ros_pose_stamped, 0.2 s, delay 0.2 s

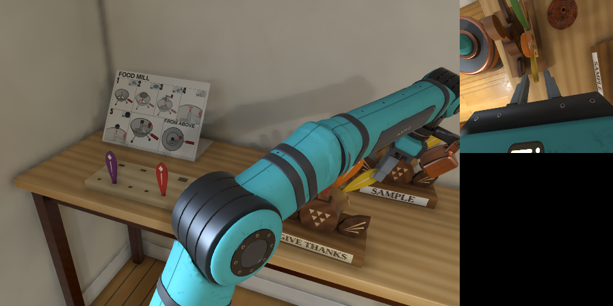R 759 -295 209, -3 31 -95, 100 6 -1, 30. Camera -8 -260 606, 79 39 -48, 46 -89 4
pose: {position: {x: 0.7588, y: -0.2945, z: 0.2091}, orientation: {x: -0.677, y: -0.719, z: -0.104, w: 0.116}}
gripper: {position: 0.0302}

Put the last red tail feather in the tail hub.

pose: {position: {x: 0.7509, y: -0.2537, z: 0.2846}, orientation: {x: -0.679, y: -0.729, z: -0.056, w: 0.067}}
